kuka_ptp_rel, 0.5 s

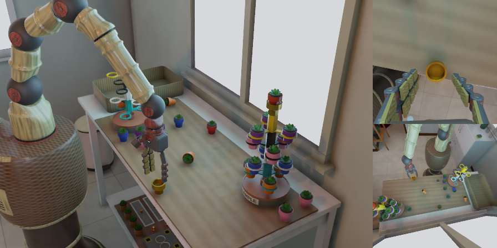R joints 72 16 34 96 -1 34 -62, 193 -502 99, -1 1 -100, -16 -99 0, 71. Torso joints 240. Base. Camera -667 -1322 992, 68 53 -50, 61 -79 -2

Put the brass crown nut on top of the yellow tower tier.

PTP_REL {A1 0.28, A2 0.83, A3 0.52, A4 -0.42, A5 0.69, A6 -1.42, A7 -0.86}
